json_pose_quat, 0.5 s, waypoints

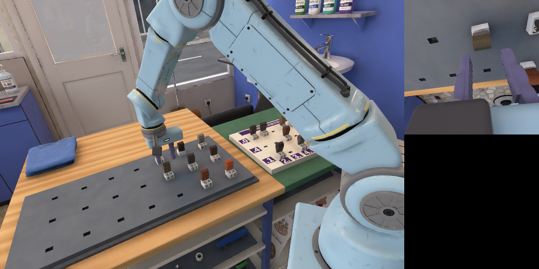R 575 -108 99, 0 0 -100, -64 -77 0, 34. Base. Camera 178 362 495, 41 -78 -48, -91 -41 -10
{"arm": {"position": [0.575, -0.108, 0.099], "rotation": [0.001, -0.940, 0.340, -0.002], "gripper": 0.034}, "base": [0.000, 0.000, 0.000]}

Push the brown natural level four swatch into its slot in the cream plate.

{"arm": {"position": [0.575, -0.109, 0.041], "rotation": [0.002, -0.941, 0.340, -0.003]}}
